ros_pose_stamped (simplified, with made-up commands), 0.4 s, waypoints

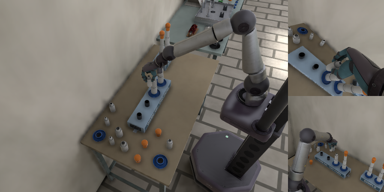R 573 243 1019, 0 0 -100, 93 38 0, 18, tips 14 29 124, 26 61 125, 5 61 126, -11 43 56, -22 42 51. Base. Camera 15 886 1884, 44 -47 -77, -77 -64 -6
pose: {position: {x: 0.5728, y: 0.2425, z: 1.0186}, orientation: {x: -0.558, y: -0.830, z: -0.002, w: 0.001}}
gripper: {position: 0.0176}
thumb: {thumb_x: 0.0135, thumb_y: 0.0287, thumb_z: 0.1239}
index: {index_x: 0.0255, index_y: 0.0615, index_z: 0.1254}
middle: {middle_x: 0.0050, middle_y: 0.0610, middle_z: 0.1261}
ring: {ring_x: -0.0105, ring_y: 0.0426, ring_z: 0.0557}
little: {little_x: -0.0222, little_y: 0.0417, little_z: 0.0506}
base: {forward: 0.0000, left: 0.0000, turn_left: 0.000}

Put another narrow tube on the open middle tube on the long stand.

pose: {position: {x: 0.5925, y: 0.1758, z: 1.0285}, orientation: {x: -0.603, y: -0.798, z: -0.001, w: 0.001}}
gripper: {position: 0.0028}
thumb: {thumb_x: 0.0185, thumb_y: 0.0607, thumb_z: 0.1109}
index: {index_x: 0.0210, index_y: 0.0437, index_z: 0.1185}
middle: {middle_x: 0.0051, middle_y: 0.0426, middle_z: 0.1167}
ring: {ring_x: -0.0107, ring_y: 0.0428, ring_z: 0.0556}
little: {little_x: -0.0215, little_y: 0.0417, little_z: 0.0513}
